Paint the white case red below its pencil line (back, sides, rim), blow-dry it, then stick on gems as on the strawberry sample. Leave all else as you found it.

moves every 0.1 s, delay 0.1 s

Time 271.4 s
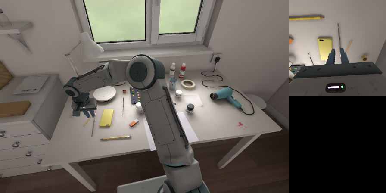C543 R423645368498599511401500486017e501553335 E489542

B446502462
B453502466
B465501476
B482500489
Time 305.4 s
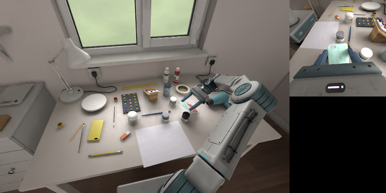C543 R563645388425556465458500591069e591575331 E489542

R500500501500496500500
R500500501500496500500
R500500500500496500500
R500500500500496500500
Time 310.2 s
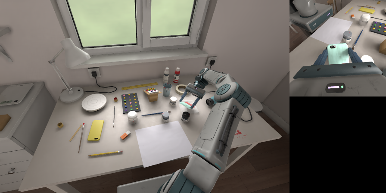C543 R564645390441556442429500571069e584585342 E489542

hold
R500500499500502500500
hold
R500500499500502500500
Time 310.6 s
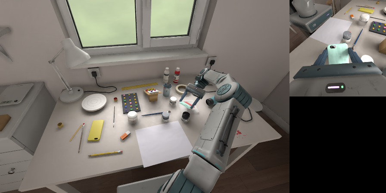C543 R564645390440556443430500572069e584584342 E489542

R499500500500502500500
R500500499500502500500
R500500499500502500500
R500499499500502500500
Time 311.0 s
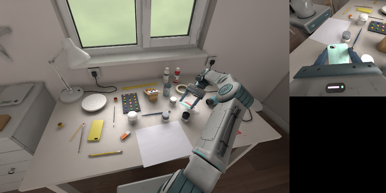C543 R563645390439556444433500574069e585584341 E489542

R500499500500502500500
R500500500500503500500
R500500499500503500500
R500500499500503500500
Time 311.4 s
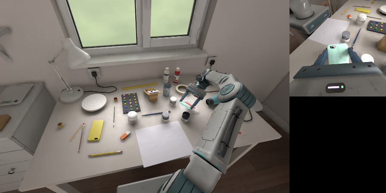C543 R563645390437556446435500576069e586583340 E489542

R499500499500503500500
R499500500500503500500
R500499500500503500500
R500500499500503500500
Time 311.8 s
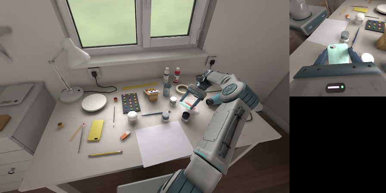C543 R563645390435556449438500579069e587581338 E489542

R500500499500503500500
R500500499500503500500
R500500500500504500500
R500500499500504500500
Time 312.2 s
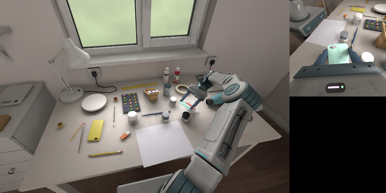C543 R563645389432556452442500581069e588580337 E489542

R500499499500504500500
R500499499500504500500
R500500499500504500500
R499500499500503500500
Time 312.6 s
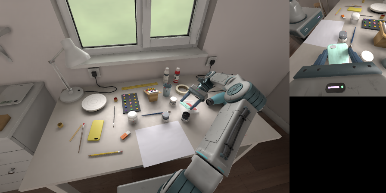C543 R563645389429556456448500585069e589578334 E489542

R500500500500503500500
R500500500500504500500
R500500499500504500500
R500500499500504500500
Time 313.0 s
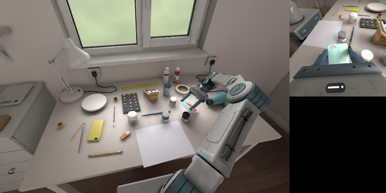C543 R563645389427556460451500587069e590577333 E489542

R500500499500504500500
R500500499500504500500
R500499500500504499500
R500499500500505500500
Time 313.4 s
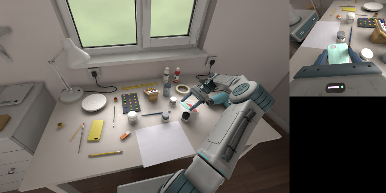C543 R563645388425556464456500590069e591576331 E489542

R500500499500505500500
R501500499500504500500
R501500500500504500500
R500500500500504500500
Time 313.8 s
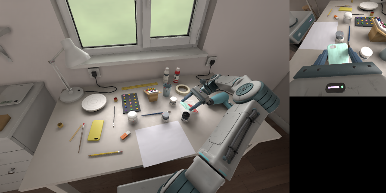C543 R563645388423556469462500593069e592574329 E489542

R500500499500504500500e505497493
R500500499500504500500
R501500499500504500500
R500500500500504500500
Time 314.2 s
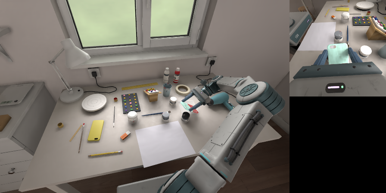C543 R563646388421556474469500595069e594573326 E489542

R500500500500504500500
R501500499500504500500
R501499499500504500500
R500499500501504500500
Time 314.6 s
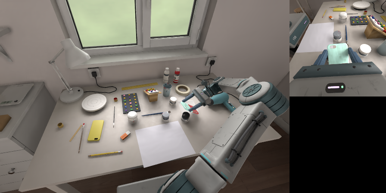C543 R564646388420556478474500596069e594572325 E489542

R500500500500503500500
R500500500500503500500
R501500500500504500500
R501500499500504500500
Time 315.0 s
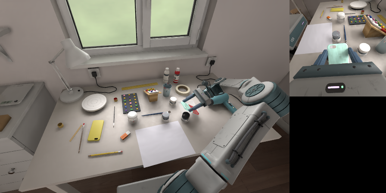C543 R564645388419556482478500598069e595570323 E489542

R501500499500503500500
R500500500500503500500
R500499500500503500500
R501499500500503500500
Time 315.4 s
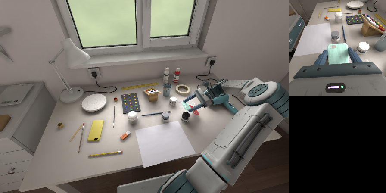C543 R564646388418556486483500599069e595569321 E489542

R501500499500503500500
R501500499500503500500
R500500499500503500500
R500500500
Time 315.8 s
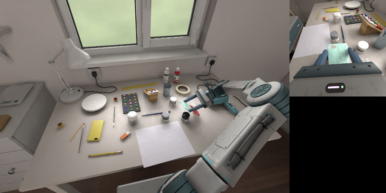C543 R564645387418556490488500599069e596568319 E489542

R500500500500502500500
R501500500500503500500
hold
R501500500500502500500
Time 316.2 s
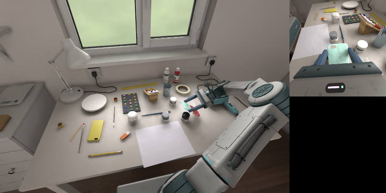C543 R565645387417556493491500600069e596567318 E489542

R500500500500502500500
R501499500500502500500
hold
R500500500500501500500
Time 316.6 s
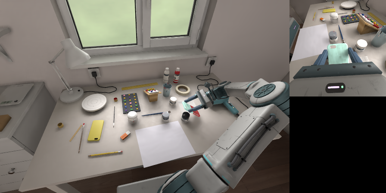C543 R565645387417556495494500600069e596566317 E489542

R500500500500502500500
hold
hold
hold
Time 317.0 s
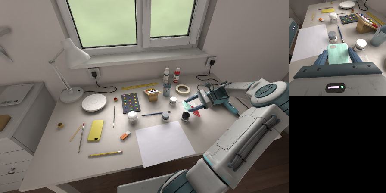C543 R565645387417556497496500600069e596566317 E489542

R500500499500501500500
hold
R500500500
hold
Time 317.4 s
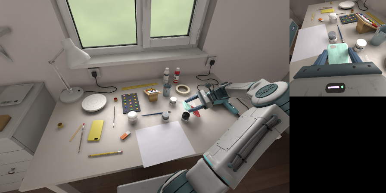C543 R565645387417556498497500600069e596565316 E489542

hold
hold
hold
hold
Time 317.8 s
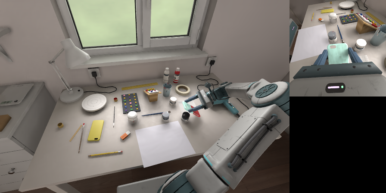C543 R565645387417556498497500600069e596566316 E489542

hold
hold
hold
R500500500500499500500
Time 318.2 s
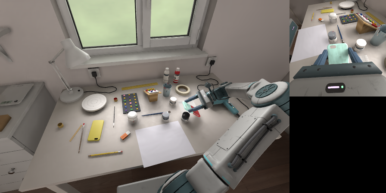C543 R565645387417556498497500600069e596566316 E489542

hold
R499500500500499500500
R499500500500498500500
hold
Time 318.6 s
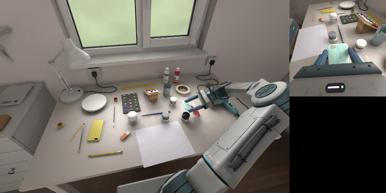C543 R565645387417556497496500600069e596566317 E489542

R500500500500498500500
hold
R499500500500498500500
hold
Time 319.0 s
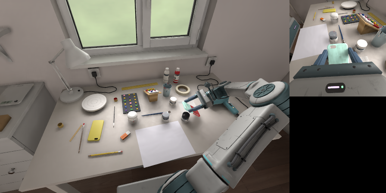C543 R565645387417556495493500600069e596567318 E489542

R499500500500498500500
R500499500500498500500
R500499501500497500500
R499500500500497500500
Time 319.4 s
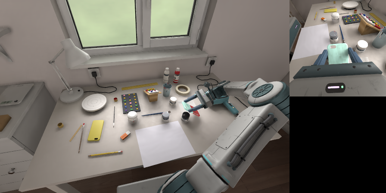C543 R565645387417556492491500600069e596567319 E489542

R499500500500497500500
R499500500500498500500
R499500500500497500500
R499500500500497500500
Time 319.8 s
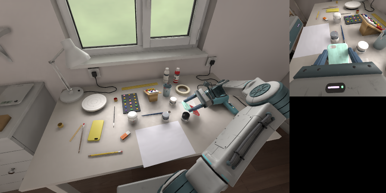C543 R564645387418556489486500599069e595568320 E489542

R500500501500497500500
R500500500500497500500
R499500500500497500500
R499500500500497500500
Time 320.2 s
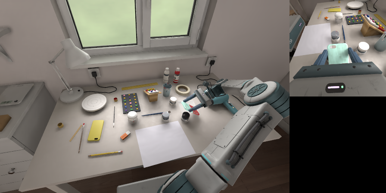C543 R564645387418556485482500598069e595569322 E489542

R499500501500496500500
R500500501500496500500
R499500500500496500500
R499500500500496500500
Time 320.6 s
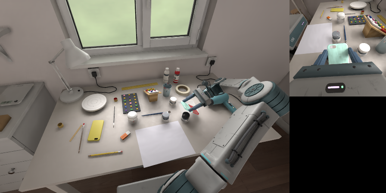C543 R564645388419556481477500597069e594571324 E489542

R499500500500496500500
R500500500500496500500
R500500500500497500500
R500500500500496500500
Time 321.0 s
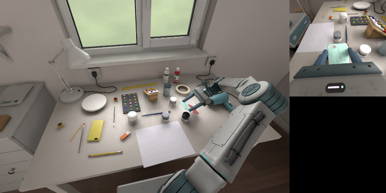C543 R564645388420556476472500596069e594572326 E489542

R499500501500496499500
R499500501500496500500
R499499500500496500500
R500500500500496500500e501506503
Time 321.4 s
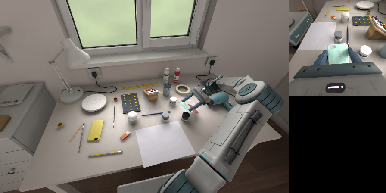C543 R563645388422556472466500594069e593573328 E489542

R500500501500496500500
R500500501500496500500
R499499501500496500500
R499499500500496500500
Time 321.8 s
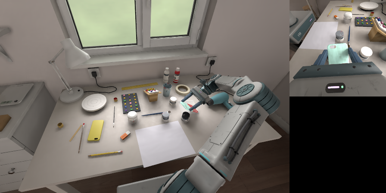C543 R563645388424556467460500592069e592575330 E489542

R500500500500496500500
R500501500500496500500
R500500501500496500500
R500500501500496500500
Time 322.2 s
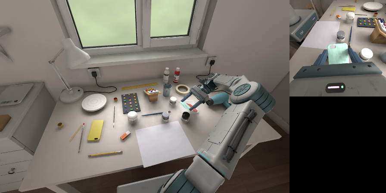C543 R563645388426556462455500589069e591577332 E489542

R499500501500496500500
R500500500500496500500
R500500500500496500500
R500500500500496500500
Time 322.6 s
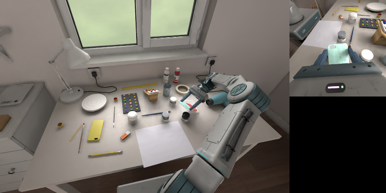C543 R563645389428556459450500587069e590578333 E489542

R500500501500496500500
R500500501500496500500
R500500501500496500500
R500499501500496500500
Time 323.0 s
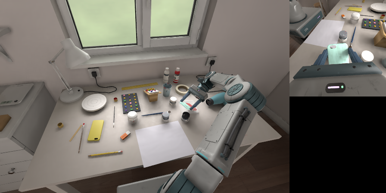C543 R563645389431556454445500583069e589580336 E489542

R500499501500497500500
R500500500500497500500
R500500500500496500500
R500500501500496500500
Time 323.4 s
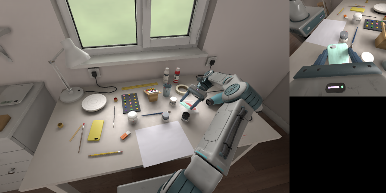C543 R563645389433556451441500581069e588581337 E489542

R500500501500497500500
R500500500500497500500
R500500500500497500500
R500500501500497500500
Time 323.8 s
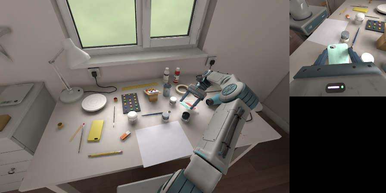C543 R563645390436556448437500578069e586582339 E489542

R500500501500497500500
hold
R500500500500498500500
R501500500500498500500
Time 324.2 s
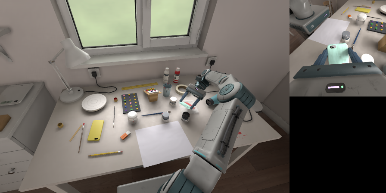C543 R563645390437556445434500575069e586583340 E489542

R501500501500498500500
R500499501500498500500
R500500500500498500500
R500500500500498500500
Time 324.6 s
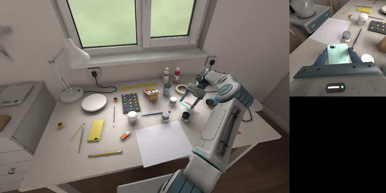C543 R564645390439556444432500573069e585584341 E489542

R500500500500498500500
hold
R500500500500499500500
R500500500500499500500
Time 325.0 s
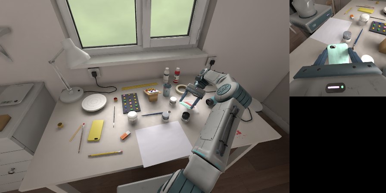C543 R564645390441556442430500572069e584585342 E489542

R500500501500499500500
R500500500500499500500
R500500500
R500500500500499500500
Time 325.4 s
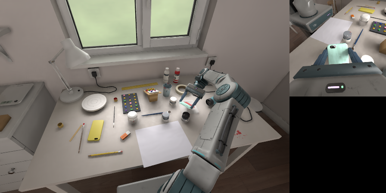C543 R564645390441556441429500571069e584585343 E489542

hold
hold
hold
hold
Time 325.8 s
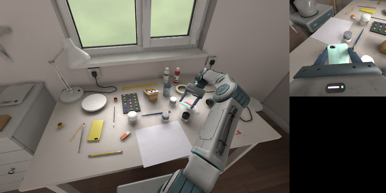C543 R564645390442556441429500570069e584585343 E489542

hold
hold
hold
R500499500500501500500
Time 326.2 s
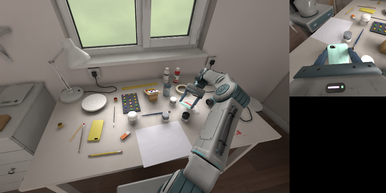C543 R564645390442556441429500570069e584585343 E489542

hold
R500500499501501500500
R500500499500501500500
R500500500500501500500
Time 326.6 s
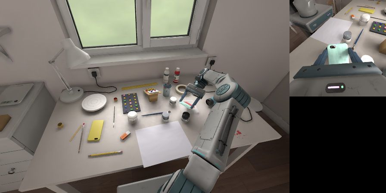C543 R564645390441556442429500571069e584585342 E489542

R500500500500502500500
hold
R500500499500502500500
R499500500
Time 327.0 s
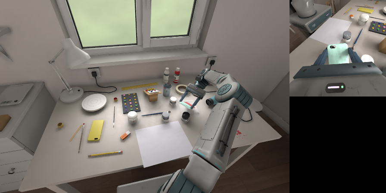C543 R564645390440556443431500572069e584584342 E489542

R499500500500502500500
R499500499500502500500
R500500499500502500500
R500499499500503500500
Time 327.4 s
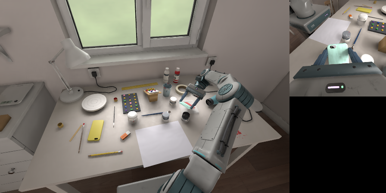C543 R563645390438556444433500574069e585583341 E489542

R500499500500503500500
R500500499500503500500
R500500499500503500500
R500500499500503500500
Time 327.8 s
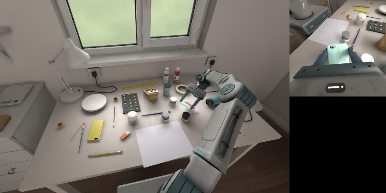C543 R563645390436556447436500577069e586582339 E489542

R500500500500503500500
R499500500500503500500
R500500499500503500500
R500500499500503500500
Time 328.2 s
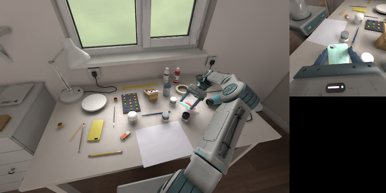C543 R563645390434556450439500580069e587581338 E489542

R500500499500503500500
R500499499500503500500
R500499499500504500500
R500500499500504500500
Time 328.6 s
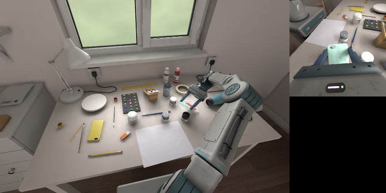C543 R563645389432556453443500582069e588580337 E489542

R500500500500504500500
R500500500500504500500
R500500499500504500500e505498494
R500500499500504500500e505498494
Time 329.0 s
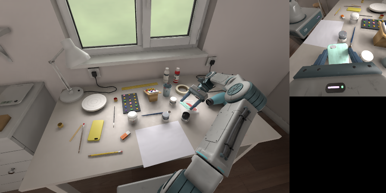C543 R563645389429556457448500585069e589578335 E489542

R500500499500504500500e504497494
R499500499500504500500e503496495
R500500500500504500500e503497495
R500499500500504500500
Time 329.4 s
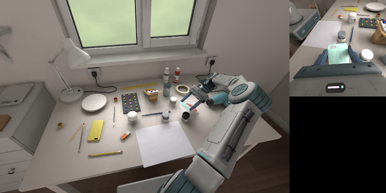C543 R563645389426556462454500589069e591577332 E489542

R500499499500504500500
R500500499500504500500
R501500499500504500500
R500500500500504500500
